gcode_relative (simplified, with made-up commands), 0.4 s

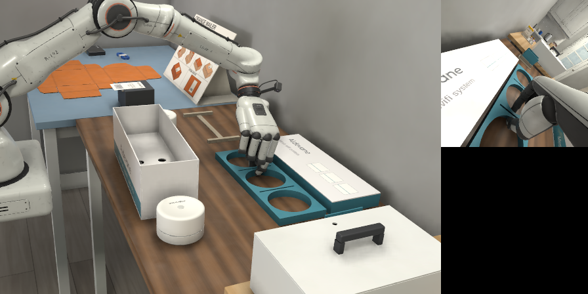R 734 -57 22, -14 -1 -99, 1 -100 0, 0, tips 22 50 176, 23 82 177, 9 62 99, -14 57 88, -30 56 79. Base. Camera 119 -1203 655, 37 84 -41, 92 -38 5

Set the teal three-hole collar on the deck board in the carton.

G91 G1 X-0.4 Y-0.1 Z1.9 A0.0 B0.0 C0.0 S0.0
M100 (thumb) -0.9 0.2 -0.1
M100 (middle) 0.1 0.2 -4.4
M100 (ring) -0.8 1.1 -4.8
M100 (little) -0.7 1.0 -2.5
